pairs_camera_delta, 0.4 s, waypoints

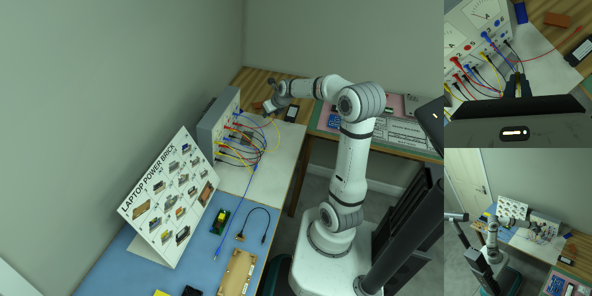R 202 -151 1316, -25 34 91, 85 -37 37, 10. Base. Camera 965, -1 -73 -68

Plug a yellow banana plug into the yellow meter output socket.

position x=-113 y=+56 z=-62 rotation rx=-0.6 ry=-20.7 rz=-19.2 grip=-10 | base forward=+0 left=+0 turn_left=+0.0
